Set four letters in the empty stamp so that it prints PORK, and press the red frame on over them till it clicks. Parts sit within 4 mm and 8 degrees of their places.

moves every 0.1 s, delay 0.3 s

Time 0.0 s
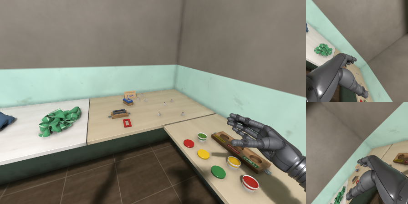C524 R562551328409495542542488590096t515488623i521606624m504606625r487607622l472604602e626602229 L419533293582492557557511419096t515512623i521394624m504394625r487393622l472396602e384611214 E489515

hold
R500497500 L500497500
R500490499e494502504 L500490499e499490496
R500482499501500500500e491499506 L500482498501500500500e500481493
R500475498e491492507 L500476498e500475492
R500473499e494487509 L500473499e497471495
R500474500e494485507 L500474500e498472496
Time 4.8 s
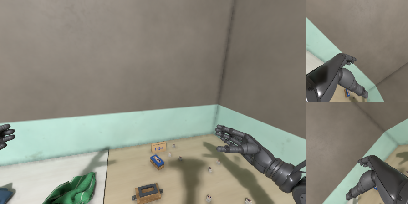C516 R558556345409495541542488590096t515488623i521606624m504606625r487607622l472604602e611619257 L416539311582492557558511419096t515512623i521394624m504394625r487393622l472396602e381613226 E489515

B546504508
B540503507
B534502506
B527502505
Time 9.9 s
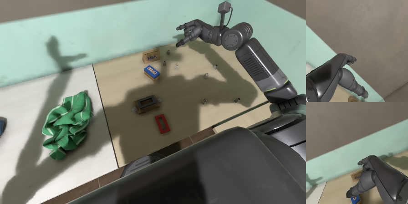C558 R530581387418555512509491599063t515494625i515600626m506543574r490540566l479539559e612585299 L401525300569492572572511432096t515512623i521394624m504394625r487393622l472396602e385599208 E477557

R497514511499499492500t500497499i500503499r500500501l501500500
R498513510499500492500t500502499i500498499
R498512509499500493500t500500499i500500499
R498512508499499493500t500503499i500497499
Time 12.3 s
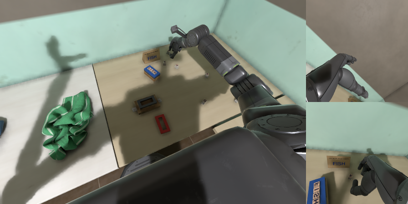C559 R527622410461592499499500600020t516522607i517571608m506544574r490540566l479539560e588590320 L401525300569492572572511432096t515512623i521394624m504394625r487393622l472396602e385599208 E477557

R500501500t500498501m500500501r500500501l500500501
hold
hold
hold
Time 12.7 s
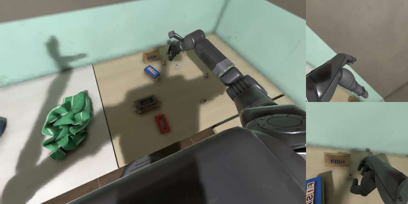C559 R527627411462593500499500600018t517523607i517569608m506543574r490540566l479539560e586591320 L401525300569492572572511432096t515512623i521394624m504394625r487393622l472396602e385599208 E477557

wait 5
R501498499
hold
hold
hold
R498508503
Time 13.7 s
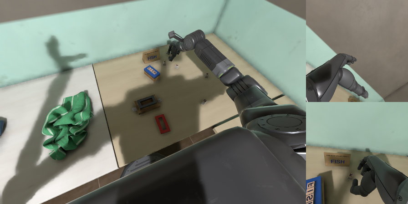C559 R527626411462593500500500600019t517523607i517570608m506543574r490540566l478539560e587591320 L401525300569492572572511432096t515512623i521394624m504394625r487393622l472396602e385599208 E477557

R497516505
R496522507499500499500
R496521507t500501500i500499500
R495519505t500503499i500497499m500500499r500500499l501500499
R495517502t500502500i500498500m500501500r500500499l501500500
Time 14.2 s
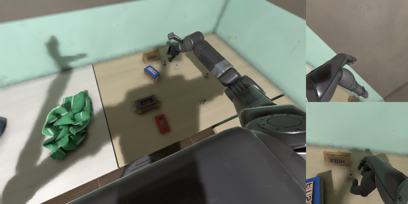C559 R526631413462593500499500600019t517523607i517570608m506543574r490540566l478539560e584593321 L401525300569492572572511432096t515512623i521394624m504394625r487393622l472396602e385599208 E477557

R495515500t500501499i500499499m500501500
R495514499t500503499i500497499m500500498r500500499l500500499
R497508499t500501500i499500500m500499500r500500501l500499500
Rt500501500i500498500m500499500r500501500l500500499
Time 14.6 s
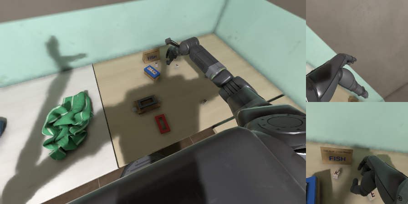C559 R524639414463593499499501600016t517525606i517568608m506544574r490540566l479539559e580595321 L401525300569492572572511432096t515512623i521394624m504394625r487393622l472396602e385599208 E477557

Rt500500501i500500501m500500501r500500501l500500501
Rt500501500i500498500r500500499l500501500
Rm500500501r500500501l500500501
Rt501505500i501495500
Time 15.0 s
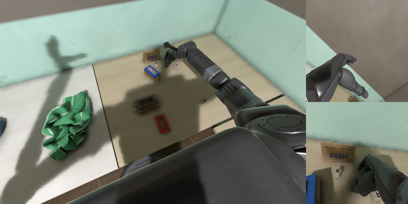C559 R523642414463593499500501600013t517527606i517566608m506543574r490540566l479539559e579596321 L401525300569492572572511432096t515512623i521394624m504394625r487393622l472396602e385599208 E477557

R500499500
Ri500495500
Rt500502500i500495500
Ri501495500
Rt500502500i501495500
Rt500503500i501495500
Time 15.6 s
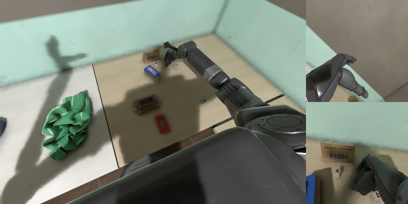C559 R523642414463593499500501600005t518532606i518561608m506543574r490540567l479539560e578596321 L401525300569492572572511432096t515512623i521394624m504394625r487393622l472396602e385599208 E477557

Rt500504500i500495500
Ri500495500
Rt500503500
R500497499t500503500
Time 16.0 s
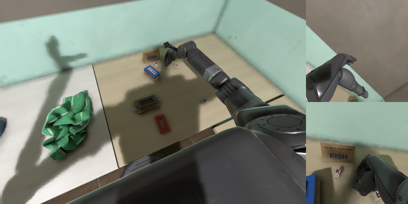C559 R523642414463593499500501600000t518535607i519555608m506543574r490540567l479539560e578596321 L401525300569492572572511432096t515512623i521394624m504394625r487393622l472396602e385599208 E477557

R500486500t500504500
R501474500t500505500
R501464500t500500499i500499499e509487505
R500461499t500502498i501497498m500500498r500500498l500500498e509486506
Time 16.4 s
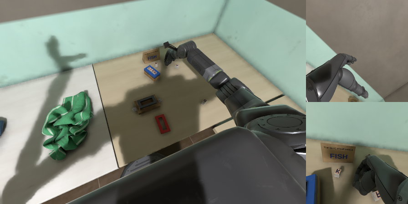C559 R523641414463593499500501600000t518538607i519551608m506543574r490540567l479539560e579595321 L401525300569492572572511432096t515512623i521394624m504394625r487393622l472396602e385599208 E477557

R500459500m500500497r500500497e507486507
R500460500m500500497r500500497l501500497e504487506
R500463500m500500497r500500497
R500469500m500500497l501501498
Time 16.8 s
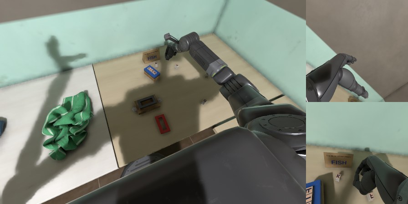C559 R523627414463593500500500600000t517539606i519551608m506543573r490540565l478539559e582590323 L401525300569492572572511432096t515512623i521394624m504394625r487393622l472396602e385599208 E477557

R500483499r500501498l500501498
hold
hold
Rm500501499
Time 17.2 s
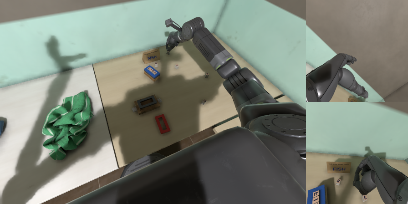C559 R523614415463593499500501600000t517540606i520551608m506543569r490540562l479540556e583586325 L401525300569492572572511432096t515512623i521394624m504394625r487393622l472396602e385599208 E477557

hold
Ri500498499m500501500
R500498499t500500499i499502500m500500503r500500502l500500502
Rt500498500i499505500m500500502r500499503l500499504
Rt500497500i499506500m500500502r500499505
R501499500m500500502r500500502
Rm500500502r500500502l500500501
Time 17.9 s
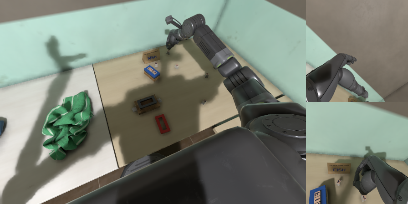C559 R523613414463593499500501600000t517539606i519553608m506544570r490541563l479540557e583586325 L401525300569492572572511432096t515512623i521394624m504394625r487393622l472396602e385599208 E477557

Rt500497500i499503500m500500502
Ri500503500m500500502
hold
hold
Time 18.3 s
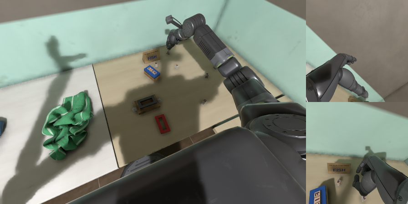C559 R523613414463593499500501600000t517536606i518558608m506544572r490540566l478539559e583586325 L401525300569492572572511432096t515512623i521394624m504394625r487393622l472396602e385599208 E477557

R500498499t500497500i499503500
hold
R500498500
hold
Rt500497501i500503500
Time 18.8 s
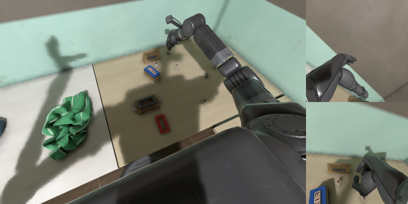C559 R523613414463593499500501600006t517532606i518562608m506544574r490540566l478539559e583586325 L401525300569492572572511432096t515512623i521394624m504394625r487393622l472396602e385599208 E477557

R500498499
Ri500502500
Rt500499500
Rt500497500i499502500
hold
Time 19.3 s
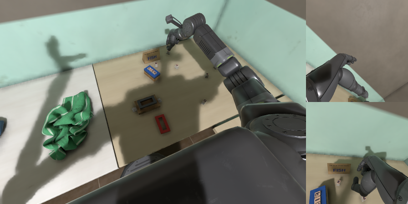C559 R523612414463593499500501600011t517529607i518565608m506544574r490540566l478539559e583586326 L401525300569492572572511432096t515512623i521394624m504394625r487393622l472396602e385599208 E477557

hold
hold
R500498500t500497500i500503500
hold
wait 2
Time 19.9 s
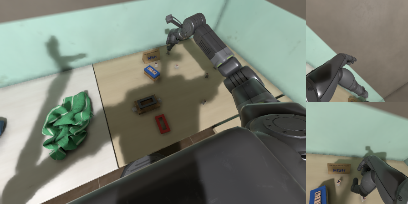C559 R523612414463593499500501600015t517526607i517568608m506544574r490540566l478539559e583586326 L401525300569492572572511432096t515512623i521394624m504394625r487393622l472396602e385599208 E477557

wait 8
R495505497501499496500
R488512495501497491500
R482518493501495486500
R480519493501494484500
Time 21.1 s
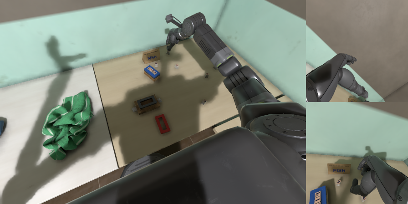C559 R523612415463593499500501600018t517524607i517570608m506544574r490540566l478539559e582586326 L401525300569492572572511432096t515512623i521394624m504394625r487393622l472396602e385599208 E477557

R482518493501494485500
R486516494501495488500
R487518495501495489500
R487521495502496490500
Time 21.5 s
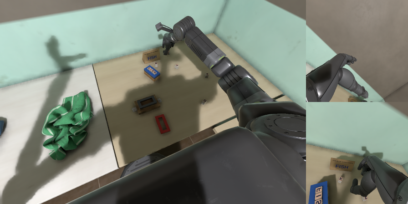C559 R516620412482598499492500600018t517524607i517570608m506544574r490540566l478539559e576587328 L401525300569492572572511432096t515512623i521394624m504394625r487393622l472396602e385599208 E477557

R491521496501497493500
R494520497501498496500
R498513498
R499507498
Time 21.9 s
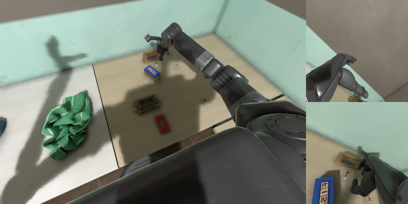C559 R511628410497600500486500599018t517524607i517570608m506544574r490540566l478539559e570589329 L401525300569492572572511432096t515512623i521394624m504394625r487393622l472396602e385599208 E477557

R500501500
hold
hold
hold
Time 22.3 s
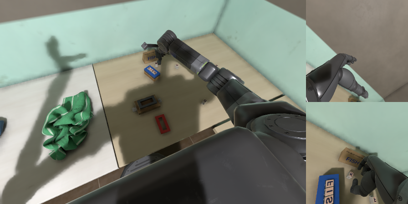C559 R510633410500600500485500599018t517524607i517570608m506544574r490540566l478539559e569590328 L401525300569492572572511432096t515512623i521394624m504394625r487393622l472396602e385599208 E477557

R501499499
hold
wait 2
R499506501500500499500
R497513502t500501500i500499500
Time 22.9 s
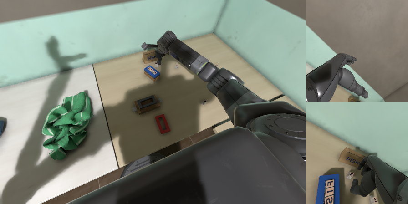C559 R510633410499600500485500599018t517524607i517570608m506544574r490540566l478539559e569590328 L401525300569492572572511432096t515512623i521394624m504394625r487393622l472396602e385599208 E477557

R497516501t500503499i500497499r500500499
R499514500i500497500r499500500
R500513499t500501499i500498499
R501512499t500503499i501497499m500499498r500500498l501500498
R501507500t500499501i500499500m500499501r501500500l501500500
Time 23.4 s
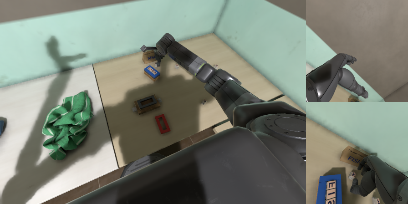C559 R510638410500600500485500599016t517525606i517568608m506544574r490540566l478539559e567592327 L401525300569492572572511432096t515512623i521394624m504394625r487393622l472396602e385599208 E477557

R501502500t500501500i500497500m500499500r500500499
Rt500500501i500501501m500500501r500500501l500500501
Rt500502500i500498500
Rt500505500i500495500
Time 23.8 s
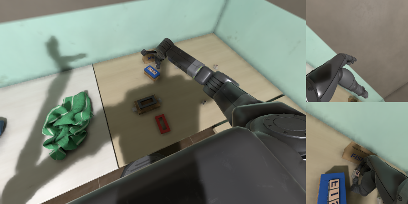C559 R509642410500600500485500599013t517527606i518566607m507543573r490540565l479539559e566593327 L401525300569492572572511432096t515512623i521394624m504394625r487393622l472396602e385599208 E477557

hold
Rt500504500i500495500
Rt500501500
Rt500499499i500498499
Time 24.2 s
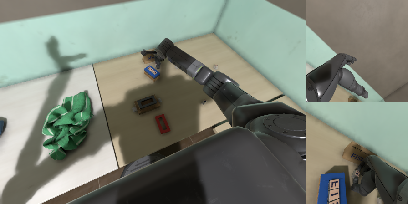C559 R509642410500600500485500599007t517531606i518562608m507543574r490540566l479539559e566593327 L401525300569492572572511432096t515512623i521394624m504394625r487393622l472396602e385599208 E477557

Rt501502498i501496498m500500497r500500497l500500497
Rl501500497
R501497500t501505498i501496498m500500497r500500497
R500486500t500504499i501495498m500500497r500500497l501501498
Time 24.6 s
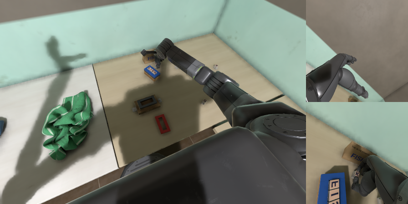C559 R509642410500600500485500599006t517531606i518560608m507543573r490540565l479539559e566593327 L401525300569492572572511432096t515512623i521394624m504394625r487393622l472396602e385599208 E477557

R500473500m500500497l500500498e505489506
R501463500m500500497r500500497l500500498
R501460499499500500500m500500497r500500497l500500498
R501458499
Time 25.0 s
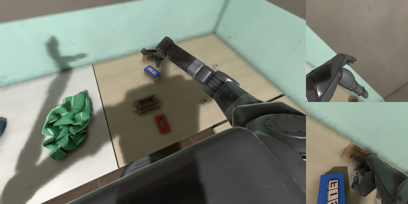C559 R509637410500600500485500599005t518532606i519560608m507543569r490540561l479540555e567591328 L401525300569492572572511432096t515512623i521394624m504394625r487393622l472396602e385599208 E477557

R500458500m500500497r500501498l500501498
R500462500
R500468499
R501481499m500501499r499501498l500501499
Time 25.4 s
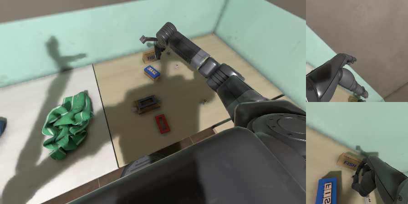C559 R510621410500600500485500599004t518532606i519560608m507543565r490540558l479540553e568586331 L401525301569492572572511432096t515512623i521394624m504394625r487393622l472396602e385599208 E477557

hold
hold
Rm500501499r500502499
hold
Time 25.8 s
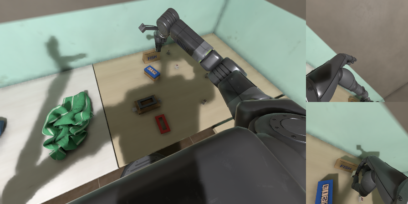C559 R509613410500600500485501599005t518532606i519560608m507544563r490541556l478542551e568583332 L401525300569492572572511432096t515512623i521394624m504394625r487393622l472396602e385599208 E477557

B500501503
B500502511
B500505524
B500508537
B500511548
B500513558
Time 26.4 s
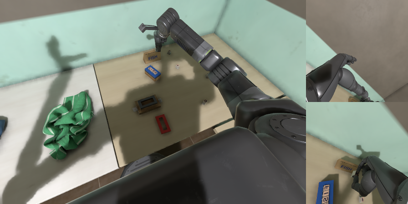C559 R509613410500600499485501599005t518532606i519560608m507545563r490543556l478542551e566583333 L401525300569492572572511432096t515512623i521394624m504394625r487393622l472396602e385599206 E477557

B501514566
B501515572
B500517577
B500517578
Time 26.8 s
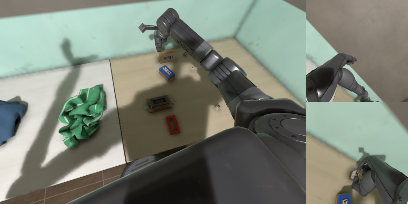C559 R509613410500600499485501599005t518532606i519560608m507545563r490543556l478542551e565583334 L401525300569492572572511432096t515512623i521394624m504394625r487393622l472396602e385599205 E477557

B500517579
B500516575
B500516571
B500514565
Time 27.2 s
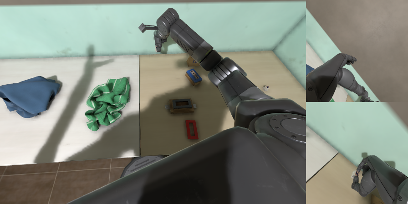C559 R509613410500600499485501599005t518532606i519560608m507545563r490543556l478542551e565583334 L401525300569492572572511432096t515512623i521394624m504394625r487393622l472396602e385599204 E477557

B500512556
B500510546
B500507533
B500505522
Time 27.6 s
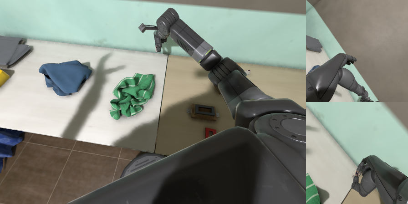C559 R510613410501600499485501599005t518532606i519560608m507545563r490543556l478542551e566583333 L401525300569492572572511432096t515512623i521394624m504394625r487393622l472396602e386599206 E477557

hold
hold
hold
hold
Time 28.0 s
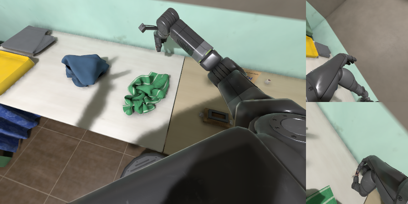C558 R510613410501600500485501599005t518532606i519560608m507545563r490543556l478542551e568583333 L401525301569492572572511432096t515512623i521394624m504394625r487393622l472396602e385599208 E477557

hold
hold
E491498
E468492
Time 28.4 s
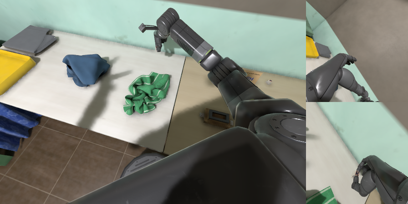C559 R509613410500600500485501599005t518532606i519560608m507545563r490543556l478542551e568583332 L401525300569492572572511432096t515512623i521394624m504394625r487393622l472396602e385599208 E477557

E439485
E419480
E419480
E441485
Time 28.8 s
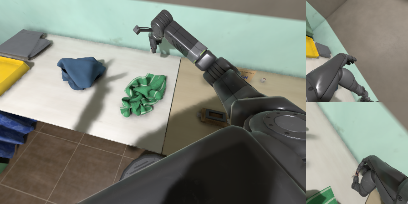C557 R491613410500600500475501597005t518532606i519560608m507545563r490543556l478542551e558583338 L395525289561492579579511440096t515512623i521394624m504394625r487393622l472396602e389600196 E471556

hold
hold
hold
hold
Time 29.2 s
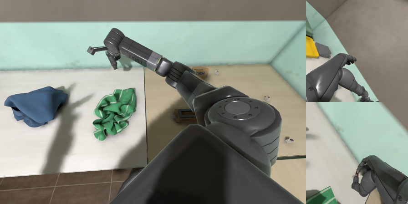C553 R443614399501600500449501586005t518532606i519560608m507545563r490543556l478542551e527584349 L384526256537492593593511464096t515512623i521394624m504394625r487393622l472396602e404601165 E455552

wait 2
R510499495500493500500
R519500489500486500500
R525500486500481500500
R525500485500480501500
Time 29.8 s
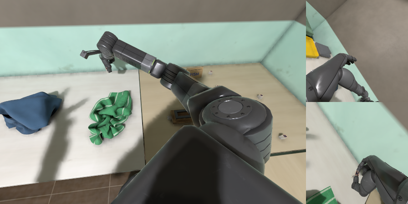C552 R441614398501600500447501585005t518532606i519560608m507545563r490543556l478542551e527584350 L384526255535492593593511466096t515512623i521394624m504394625r487393622l472396602e405601163 E454552

R526500485500480501500
R526500485499480500500
R525500485499480500500
R525500485499480500500
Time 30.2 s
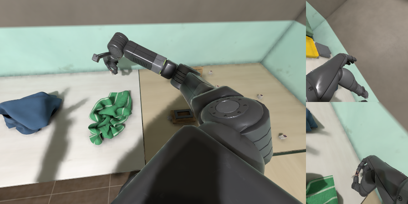C552 R450615392500600500427500568005t518532606i519560608m507545563r490543556l478542551e542585350 L384526255535492593593511465096t515512623i521394624m504394625r487393622l472396602e405601163 E454552

R525501485500480500500
R525500486500480501500
R525501485500480500500
R525500486499480500500
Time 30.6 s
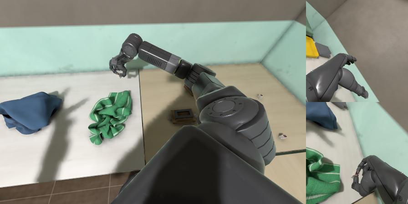C552 R460615386500600500411500545005t518532606i519560608m507545563r490543556l478542551e555583349 L384526255535492593593511465096t515512623i521394624m504394625r487393622l472396602e405601163 E454552

R524500485499480500500
R525501486499479500500
R524501485500479500500
R524501485500480500500
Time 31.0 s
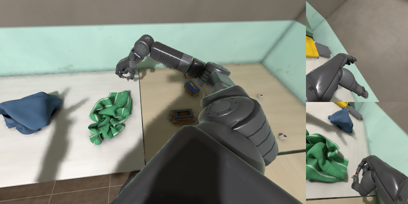C552 R470615380500600500402500518005t518532606i519560608m507545563r490543556l478542551e565580347 L384526255535492593593511466096t515512623i521394624m504394625r487393622l472396602e405601163 E454552

R524500485500480500500
R524501486499480500500
R524500486499480500500
R524501486500480500500
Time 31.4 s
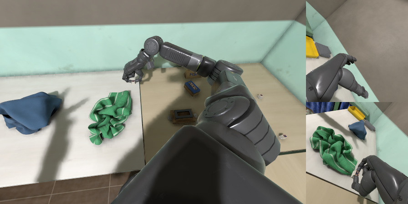C552 R480616374499600500401499489005t518532606i519560608m507545563r490543556l478542551e573576345 L384526255535492593593511466096t515512623i521394624m504394625r487393622l472396602e405601163 E454552

R523500486500479500500
R522501486499480500500
R522501486499480500500
R523501486500480499500
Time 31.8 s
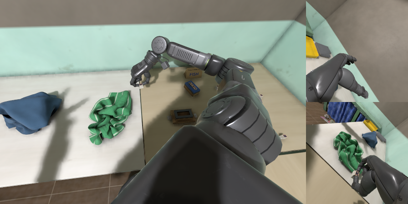C552 R490617368499600500408499461005t518532606i519560608m507545563r490543556l478542551e579572343 L384526255535492593593511466096t515512623i521394624m504394625r487393622l472396602e405601163 E454552

R522500486500480499500
R522500486500480500500
R522500486499480500500
R522500486499480500500e507489498
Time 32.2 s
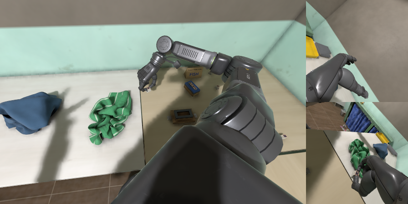C552 R499617362499600500423499437005t518532606i519560608m507545563r490543556l478542551e582569342 L384526255535492593593511466096t515512623i521394624m504394625r487393622l472396602e405601163 E454552

R522501486499479499500e505490499
R522501486500480499500
R521500486500480500500
R522500486499480500500
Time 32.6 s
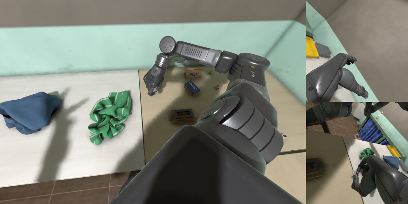C552 R508617356499600499444498417005t518532606i519560608m507545563r490543556l478542551e585565341 L384526255535492593593511466096t515512623i521394624m504394625r487393622l472396602e405601163 E454552

R522500486499480500500
R522501486500480499500
R522502485500480499500
R524505485500480500500
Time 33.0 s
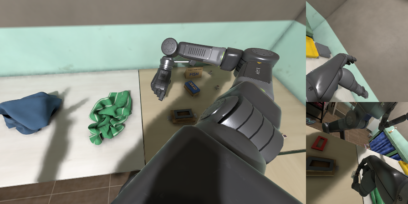C552 R517618351499600498470498405005t518532606i519560608m507545563r490543556l478542551e588560340 L384526255535492593593511466096t515512623i521394624m504394625r487393622l472396602e405601163 E454552

R528514483499481500500
R529522482499484500500
R522525486500490500500
R511521493500495500500
